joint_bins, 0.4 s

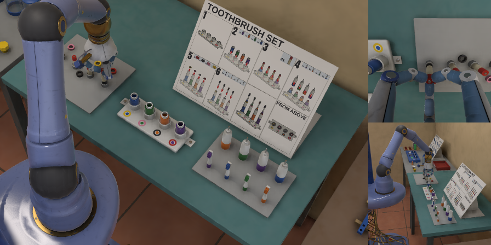R joints -41 30 -17 105 12 47 -41, 459 214 918, -1 0 -100, 50 86 0, 9, tips 0 -13 131, 11 6 132, -10 6 132. Torso joints 529. Base. Camera -285 -560 2186, 48 31 -82, 58 -81 4

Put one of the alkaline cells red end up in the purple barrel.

128 127 128 128 127 129 128 0 128 128 128 128 128 128 128 128 128 128 128 128 128
